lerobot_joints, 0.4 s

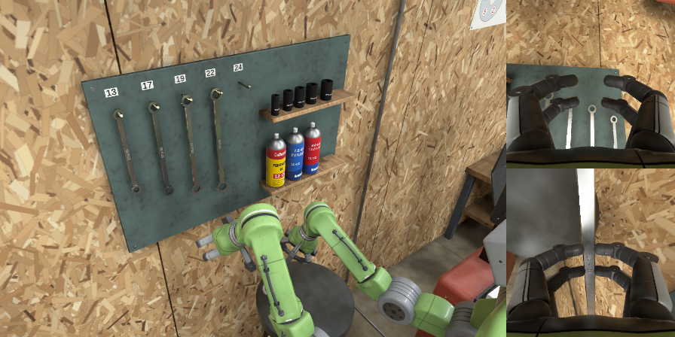R joints -19 23 47 57 40 -132 39, 658 -32 980, 41 0 -91, 83 41 37, 12, tips 18 -16 130, 18 12 130, -18 12 130, -18 -16 130. L joints 8 15 86 54 125 142 32, 620 269 1221, 70 9 -71, -10 99 2, 33, tips 19 24 131, 18 -25 130, -18 -24 130, -18 24 130. Torso joints 646. Camera -1 543 1885, 71 -45 -54, -54 -84 -1
{"right_j1.pos": -19.4, "right_j2.pos": 23.0, "right_j3.pos": 47.2, "right_j4.pos": 57.4, "right_j5.pos": 40.0, "right_j6.pos": -131.8, "right_j7.pos": 39.5, "right_grip.pos": 9, "right_thumb_x.pos": 18.4, "right_thumb_y.pos": -15.7, "right_thumb_z.pos": 130.1, "right_index_x.pos": 18.4, "right_index_y.pos": 12.2, "right_index_z.pos": 130.4, "right_middle_x.pos": -18.4, "right_middle_y.pos": 12.3, "right_middle_z.pos": 129.9, "right_ring_x.pos": -18.4, "right_ring_y.pos": -16.0, "right_ring_z.pos": 129.8, "left_j1.pos": 7.7, "left_j2.pos": 15.4, "left_j3.pos": 86.0, "left_j4.pos": 53.9, "left_j5.pos": 124.6, "left_j6.pos": 142.4, "left_j7.pos": 32.3, "left_grip.pos": 26, "left_thumb_x.pos": 18.6, "left_thumb_y.pos": 24.3, "left_thumb_z.pos": 131.1, "left_index_x.pos": 18.4, "left_index_y.pos": -24.6, "left_index_z.pos": 130.0, "left_middle_x.pos": -18.4, "left_middle_y.pos": -24.3, "left_middle_z.pos": 130.3, "left_ring_x.pos": -18.4, "left_ring_y.pos": 24.0, "left_ring_z.pos": 130.4, "t1.pos": 645.6}

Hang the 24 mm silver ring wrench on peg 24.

{"right_j1.pos": -23.4, "right_j2.pos": 21.1, "right_j3.pos": 46.8, "right_j4.pos": 67.8, "right_j5.pos": 30.1, "right_j6.pos": -125.5, "right_j7.pos": 23.1, "right_grip.pos": 0, "right_thumb_x.pos": 18.4, "right_thumb_y.pos": 2.5, "right_thumb_z.pos": 117.5, "right_index_x.pos": 18.4, "right_index_y.pos": -15.1, "right_index_z.pos": 108.8, "right_middle_x.pos": -18.4, "right_middle_y.pos": -14.3, "right_middle_z.pos": 109.6, "right_ring_x.pos": -18.4, "right_ring_y.pos": 12.4, "right_ring_z.pos": 109.4, "left_j1.pos": 7.6, "left_j2.pos": 15.3, "left_j3.pos": 86.1, "left_j4.pos": 54.0, "left_j5.pos": 124.6, "left_j6.pos": 142.4, "left_j7.pos": 32.3, "left_grip.pos": 26, "left_thumb_x.pos": 18.6, "left_thumb_y.pos": 24.2, "left_thumb_z.pos": 131.1, "left_index_x.pos": 18.4, "left_index_y.pos": -25.1, "left_index_z.pos": 130.0, "left_middle_x.pos": -18.4, "left_middle_y.pos": -24.1, "left_middle_z.pos": 130.3, "left_ring_x.pos": -18.4, "left_ring_y.pos": 24.3, "left_ring_z.pos": 130.5, "t1.pos": 645.7}
